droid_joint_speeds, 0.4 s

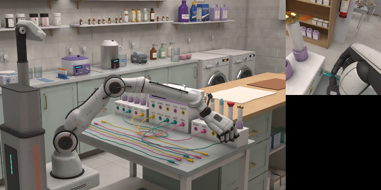R joints 37 37 71 -35 39 66, 716 -511 46, 44 3 -90, 4 -100 -2, 0, tips 23 51 155, 26 78 158, 9 64 89, -14 61 80, -31 59 73. Torso joints 309. Base. Camera -1011 -1597 746, 69 69 -22, 70 -71 0

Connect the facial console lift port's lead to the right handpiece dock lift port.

[0.00, 0.00, 0.01, 0.00, 0.00, 0.00, 0.96, -0.001, -0.020, 0.001, -0.003, 0.023, 0.002, 0.000, -0.001, 0.010, 0.001, -0.002, 0.007, 0.000, -0.003, 0.005, 0.000, 0.000, 0.000, 0.000]
